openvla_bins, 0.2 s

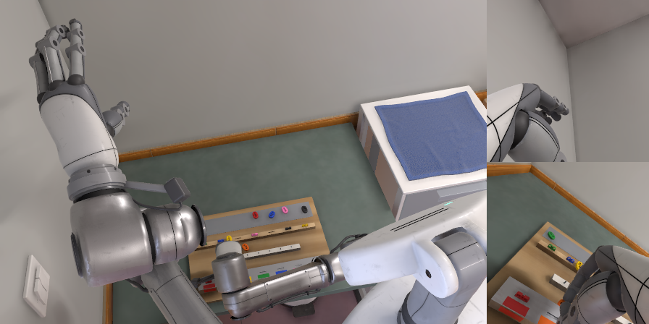R -42 297 1306, 7 64 76, -11 -76 65, 0, tips 18 43 122, 19 58 123, 7 48 70, -11 45 63. L -185 -117 621, -3 -64 77, 44 68 58, 104, tips 9 10 133, 25 -112 135, 6 -113 135, -11 -113 131. Base. Camera 1235, -8 -65 -76

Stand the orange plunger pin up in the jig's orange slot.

127 133 124 127 130 129 0 128 128 128 128 128 128 128 128 128 128 129 126 128 128 128 128 128 128 255 128 128 128 128 128 128 128 128 128 128 128 128 128 128 128
